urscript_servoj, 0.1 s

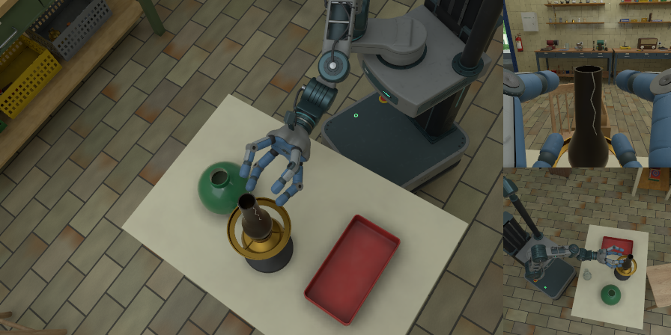R joints 41 -89 19 102 22 -29 147, 686 279 1166, 88 48 0, 34 -62 -71, 92, tips 0 -54 158, 56 0 158, 0 56 158, -55 0 157. Torso joints 535. Camera 783 689 2143, -9 -43 -90, -86 50 -15
servoj([0.7184, -1.5608, 0.3297, 1.7881, 0.3925, -0.5081, 2.5616])
rq_move(110)
set_thumb([0.000, -0.054, 0.158])
set_index([0.056, 0.000, 0.158])
set_middle([0.000, 0.056, 0.158])
set_ring([-0.055, 0.000, 0.157])
set_torso([0.535])

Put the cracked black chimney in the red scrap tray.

servoj([0.6796, -1.4883, 0.4186, 1.6963, 0.3548, -0.5123, 2.5419])
rq_move(122)
set_thumb([0.000, -0.050, 0.158])
set_index([0.051, 0.000, 0.158])
set_middle([0.000, 0.051, 0.158])
set_ring([-0.050, 0.000, 0.157])
set_torso([0.534])
